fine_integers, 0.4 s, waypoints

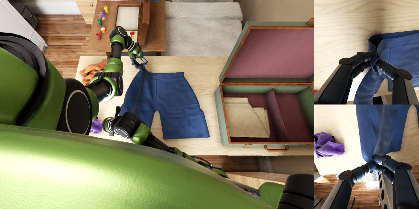R 163 268 191, 9 14 -99, 28 -95 -11, 0, tips 0 12 138, 12 21 145, -12 21 145. L 585 350 110, -11 -14 -98, 21 -97 12, 0, tips 0 20 143, 12 6 143, -12 6 143. Base. Head 22 69. Camera 85 23 939, 33 13 -93, 37 -93 0
16250,26763,19055,-29830,-4128,-1619,0,0,1169,13786,1152,2146,14493,-1152,2149,14500,58511,34952,10968,29874,3089,-1832,0,0,2029,14257,1151,602,14330,-1152,619,14315,0,0,0,3825,12014

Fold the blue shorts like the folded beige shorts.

18424,21567,22465,-29548,-3984,-1845,0,0,2358,12917,1151,554,13895,-1152,535,13961,59687,32262,12627,29688,3010,-2106,0,0,-10,13434,1151,2059,13385,-1151,2081,13405,-4,16,-1,3808,12007
